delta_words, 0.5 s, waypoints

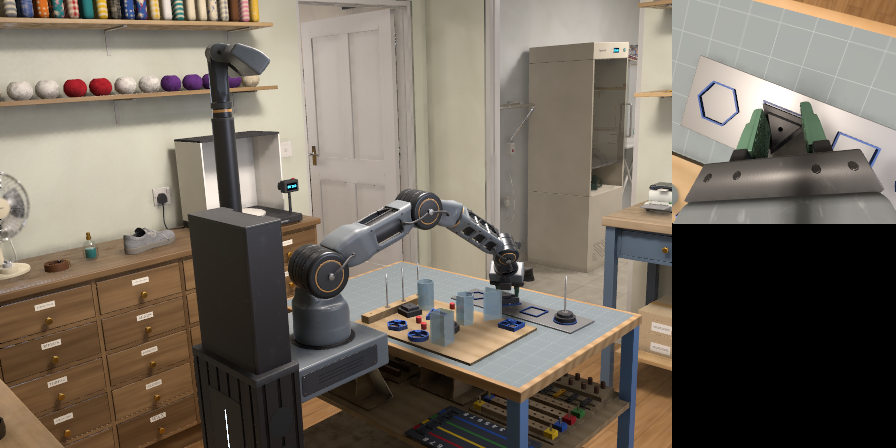R 487 644 1849, 21 82 54, 93 0 -36, 40. Base. Camera 695, -1 22 98, 100 6 0

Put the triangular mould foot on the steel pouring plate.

R down 7 close 10 B500500500
